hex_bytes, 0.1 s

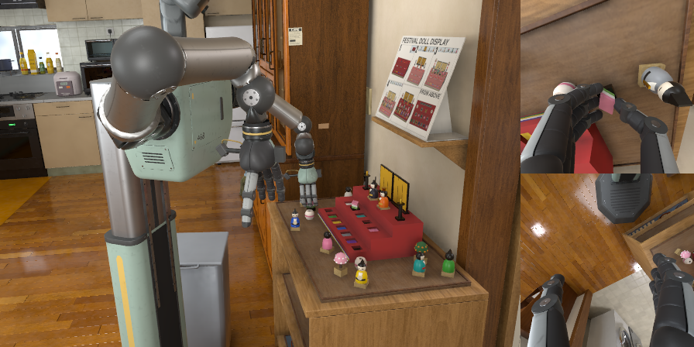R -14 358 902, 0 100 0, 36 0 93, 126, tips 0 -75 145, 23 74 147, 0 74 147, -23 74 147. L 177 672 1720, 10 99 -3, 22 0 98, 18, tips 0 18 145, 23 -15 147, 0 -18 147, -23 -13 145. Base. Camera 727, -1 30 95, 100 4 0

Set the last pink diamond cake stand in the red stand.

8057FF7FF80080080000080080080080080080080080080080080080078C7947818197FD8DBFA6800800800800800800800800800800800800800800800
